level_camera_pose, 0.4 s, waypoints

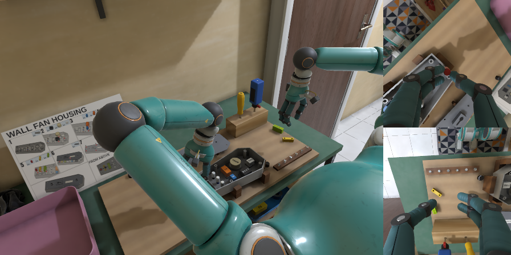R 337 562 761, 0 100 0, -85 -1 -53, 39, tips 0 -29 145, 12 28 147, -12 28 147. L -48 608 529, -30 94 -16, -92 -25 29, 8, tips 0 13 146, 12 -13 147, -12 -12 146. Base. Camera 736, -5 60 80, 100 7 0
R584641440500600500415499447039t500500500i500500500m500500500 L488652382470594484408475529008t500500500i500500500m500500500 B500500500

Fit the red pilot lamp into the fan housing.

R584641440499600500415499447039t500501500i500499500 L491659382471594483406475524006t500498499i500502499m500501500
